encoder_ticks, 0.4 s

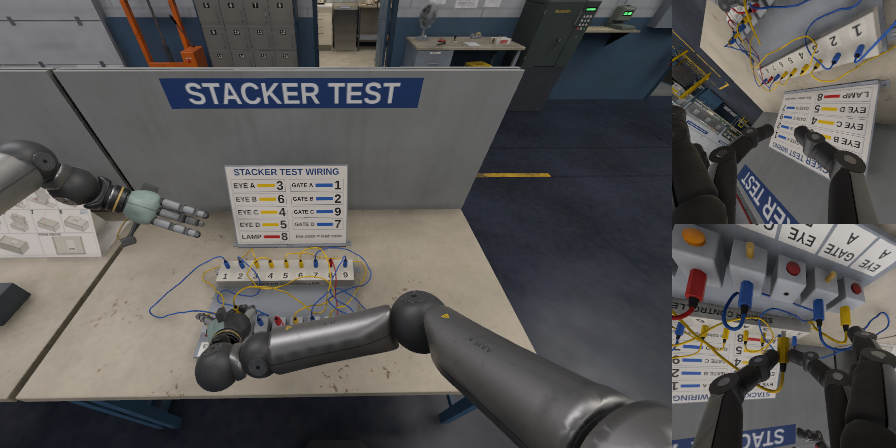R joints 51 -11 -105 83 0 -80 -3, 458 265 138, 75 24 -62, -38 92 -9, 8, tips 0 -15 145, 23 78 145, 0 11 146, -23 86 142. L joints 78 63 -78 69 -69 39 -22, 615 365 314, 22 -72 -65, 61 62 -49, 23, tips 0 21 145, 23 -102 129, 0 -19 147, -23 -99 133. Torso joints 921. Base. Head 0 45. Camera 137 3 790, 70 0 -71, 0 -100 0
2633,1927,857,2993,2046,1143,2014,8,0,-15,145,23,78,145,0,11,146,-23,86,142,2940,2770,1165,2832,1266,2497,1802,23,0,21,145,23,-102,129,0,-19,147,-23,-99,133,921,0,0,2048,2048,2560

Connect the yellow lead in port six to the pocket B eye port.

2623,1915,811,2937,2068,1188,2036,0,0,-2,139,23,77,145,0,-9,136,-23,88,140,2940,2770,1165,2832,1266,2497,1802,23,0,21,145,23,-102,129,0,-20,147,-23,-102,129,921,0,0,2048,2048,2561
